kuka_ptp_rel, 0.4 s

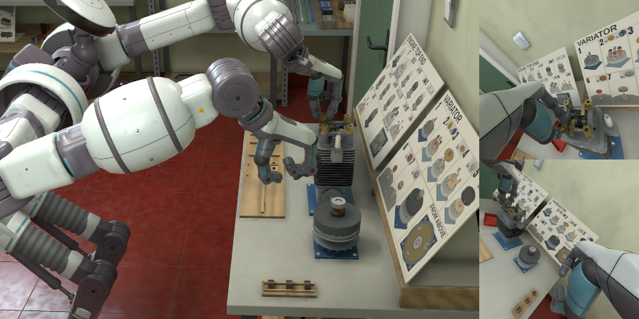R joints -4 103 61 94 104 -71 -3, 718 -525 287, 0 0 -100, 94 34 0, 9, tips 24 37 133, 26 79 135, 9 54 93. L joints 145 9 -91 83 70 -105 103, 819 -111 246, 4 3 -100, -82 -57 -5, 0, tips 10 -45 153, 35 -65 154, 9 -55 87. Torso joints 272. Base. Camera 686 -1513 896, -5 87 -49, 100 5 -1

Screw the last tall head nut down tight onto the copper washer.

R: GRIP(9.0)
L: GRIP(3.1)
L: SET_thumb({thumb_x 2.6, thumb_y 9.2, thumb_z -0.6})
L: SET_index({index_x -1.5, index_y -8.2, index_z -0.1})
